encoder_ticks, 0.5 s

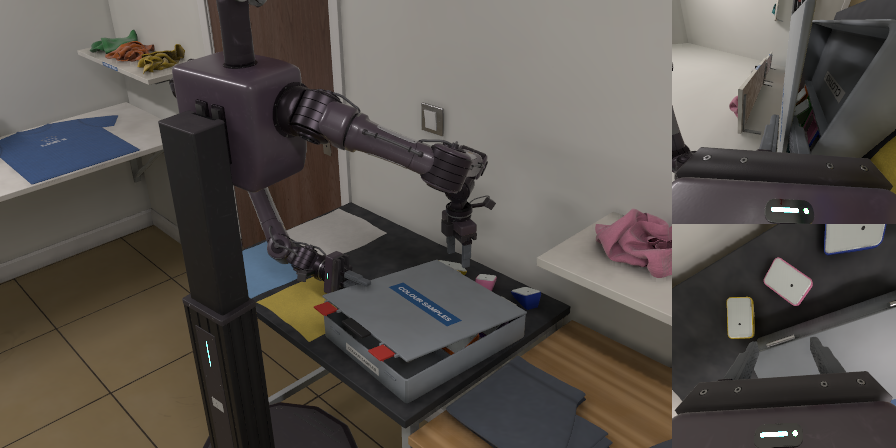R joints 47 63 -71 89 -69 -18 137, 431 -362 118, 0 0 -100, -46 -89 0, 72. L joints 29 3 -127 68 41 17 -39, 169 -254 113, 5 -100 -4, -14 3 -99, 13. Torso joints 900. Base. Camera -971 -1297 1137, 62 62 -48, 68 -73 -6
2588,2763,1239,3064,1260,1842,3608,72,2381,2083,604,2826,2510,2238,1604,13,900,0,0,2048

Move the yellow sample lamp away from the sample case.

2613,2562,1224,2860,1273,1802,3598,72,2381,2082,603,2827,2509,2236,1604,13,900,0,0,2048
